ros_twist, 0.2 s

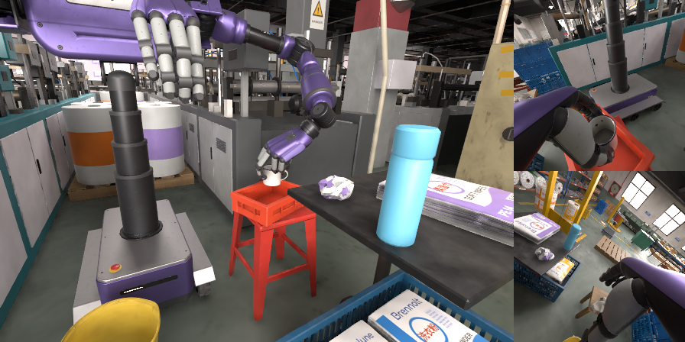R 650 129 984, 0 0 -100, 100 0 0, 168, tips 26 -18 216, 37 182 218, 7 183 219, -22 184 213, -49 181 180. L 347 571 622, -38 0 -93, 0 100 0, 73, tips 27 -30 218, 42 -129 219, 11 -129 219, -18 -75 98, -39 -73 89. Camera 1311 -7 993, -84 44 -31, 45 89 2

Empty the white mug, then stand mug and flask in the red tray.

right_twist: {linear: {x: 0.000, y: 0.000, z: 0.000}, angular: {x: 0.00, y: 0.00, z: 0.00}}
right_gripper: {position: 0.168}
right_thumb: {thumb_x: 0.000, thumb_y: 0.000, thumb_z: 0.000}
right_index: {index_x: 0.000, index_y: 0.000, index_z: 0.000}
right_middle: {middle_x: 0.000, middle_y: 0.000, middle_z: 0.000}
right_ring: {ring_x: 0.000, ring_y: 0.000, ring_z: 0.000}
right_little: {little_x: 0.000, little_y: 0.000, little_z: 0.000}
left_twist: {linear: {x: 0.015, y: 0.025, z: -0.104}, angular: {x: 0.01, y: -0.02, z: 0.00}}
left_gripper: {position: 0.058}
left_thumb: {thumb_x: 0.000, thumb_y: 0.000, thumb_z: 0.000}
left_index: {index_x: 0.000, index_y: 0.000, index_z: 0.000}
left_middle: {middle_x: 0.000, middle_y: 0.000, middle_z: 0.000}
left_ring: {ring_x: 0.000, ring_y: 0.000, ring_z: 0.000}
left_little: {little_x: 0.000, little_y: 0.000, little_z: 0.000}
